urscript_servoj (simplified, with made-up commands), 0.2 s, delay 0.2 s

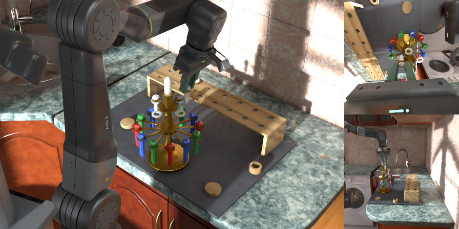R joints 10 15 84 15 78 96, 473 -81 286, 10 25 -96, -94 33 -1, 20. Torso joints 496. Base. Camera -538 -454 996, 74 30 -60, 38 -92 0
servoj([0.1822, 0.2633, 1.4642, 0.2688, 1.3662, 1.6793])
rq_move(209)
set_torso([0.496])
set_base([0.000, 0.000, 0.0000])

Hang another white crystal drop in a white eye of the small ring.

servoj([0.1704, 0.2206, 1.5217, 0.2702, 1.3826, 1.6150])
rq_move(255)
set_base([0.000, 0.000, -0.0001])
